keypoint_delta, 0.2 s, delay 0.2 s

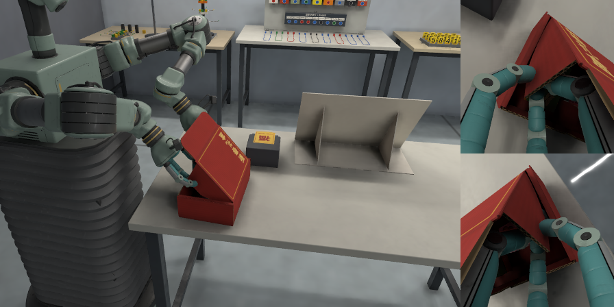R -94 559 812, 65 74 -16, -75 60 -28, 0, tips 0 -4 146, 9 5 146, -5 4 146. L -42 561 1029, 65 74 -15, 54 -60 -60, 0, tips 0 5 145, 10 -5 146, -4 -3 145. Base. Camera 1469, 1 50 86, 100 -1 0

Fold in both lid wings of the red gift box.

R500500499518486508483515494t500520484i472484478m524486478 L501501500510488487487512512t500482487i472515479m523513480 B500500500
